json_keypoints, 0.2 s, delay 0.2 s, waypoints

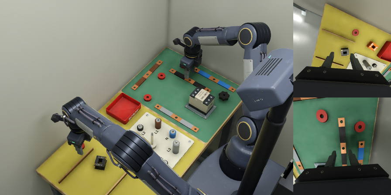R 479 -392 59, 0 0 -100, 3 -100 0, 38. L 535 226 156, 0 -1 -100, 30 -95 1, 52. Base. Camera -159 708 1458, 39 -48 -78, -78 -63 -1
{"right": {"points": [479.3, -392.0, 179.2, 478.2, -362.8, 59.2, 479.8, -421.2, 59.2]}, "left": {"points": [534.7, 227.0, 276.0, 545.9, 192.1, 156.2, 524.1, 260.6, 155.8]}, "base": [0.0, 0.0, 0.000]}

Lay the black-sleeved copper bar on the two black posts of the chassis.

{"right": {"points": [479.3, -391.6, 176.3, 478.4, -362.5, 56.3, 480.1, -420.8, 56.3]}, "left": {"points": [534.4, 226.5, 276.3, 545.5, 191.6, 156.5, 524.4, 260.3, 156.1]}, "base": [0.6, -0.4, 0.001]}
